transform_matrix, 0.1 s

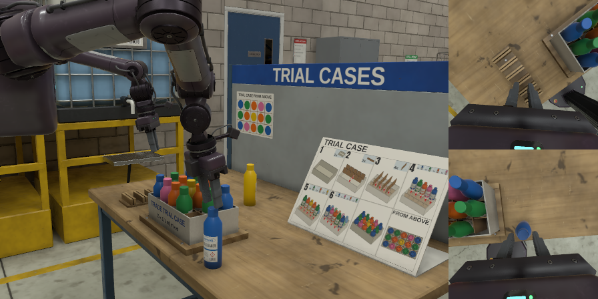R 458 -202 990, 21 3 -98, 13 -99 0, 38. L 486 357 1018, 17 -12 -98, -57 -82 0, 18. Base. Camera 73 -1027 1290, 44 88 -19, 89 -45 1
right matrix: 0.969 0.134 0.206 0.458 0.131 -0.991 0.027 -0.202 0.207 0.001 -0.978 0.990; gripper: 0.038
left matrix: 0.806 -0.567 0.172 0.486 -0.555 -0.824 -0.116 0.357 0.207 -0.002 -0.978 1.018; gripper: 0.018
base: 0.000 0.000 0.000

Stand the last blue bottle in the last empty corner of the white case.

right matrix: 0.968 0.143 0.204 0.459 0.140 -0.990 0.028 -0.202 0.206 0.001 -0.978 0.971
left matrix: 0.806 -0.567 0.171 0.487 -0.555 -0.824 -0.117 0.357 0.207 -0.001 -0.978 1.018
